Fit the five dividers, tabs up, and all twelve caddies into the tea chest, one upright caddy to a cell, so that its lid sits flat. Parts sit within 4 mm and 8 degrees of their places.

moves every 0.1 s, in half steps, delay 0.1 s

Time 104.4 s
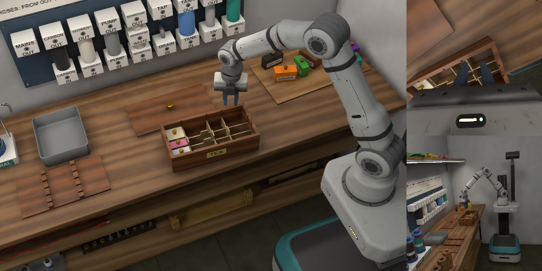C552 R515836551500600499599500489025e573720504

R595500595500524500500
R595502595500524500500
R593500594501526498500
R593500594501526498500
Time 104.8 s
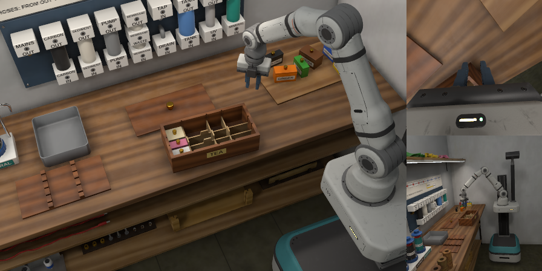C552 R535836571500600499596500471025e582720513

R595500595501524498500
R595500595501524498500
R592500596501524498500
R592500596500526500500
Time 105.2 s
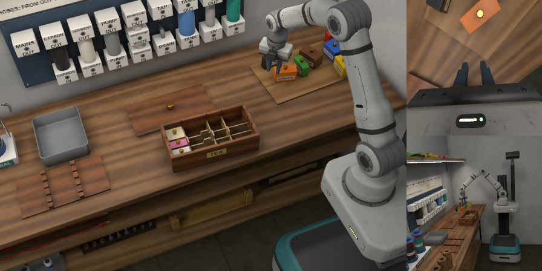C552 R555836590500600499589500454025e590724523

R595500595500526500500
R595500595501524498500
R593500594501524498500
R589502590501524498500
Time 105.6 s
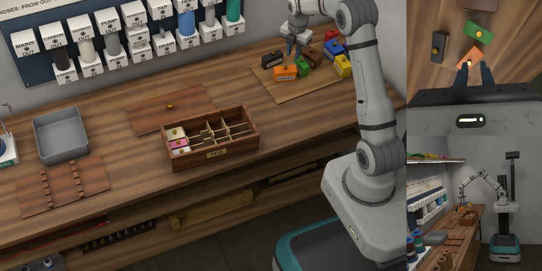C552 R575836610500600499579499439025e599731534

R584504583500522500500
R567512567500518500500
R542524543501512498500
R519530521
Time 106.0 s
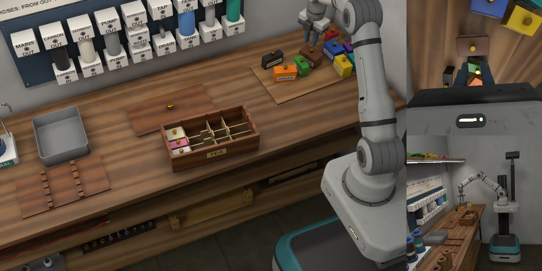C552 R592838626499600498569499428025e605740544

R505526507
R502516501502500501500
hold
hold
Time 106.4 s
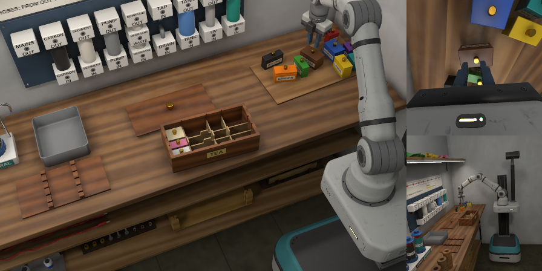C552 R593842628500600499568500427025e605741545

hold
hold
R514500486
R529500472500498500500
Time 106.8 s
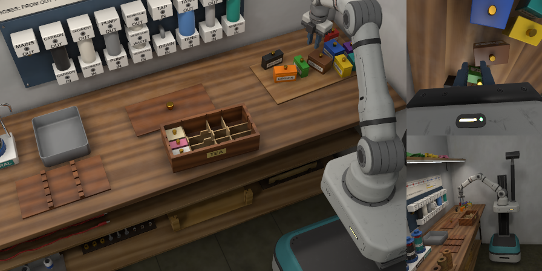C552 R594843627500600499568500427025e606741544

R538498464
R534500466500496500500
R521500478
hold
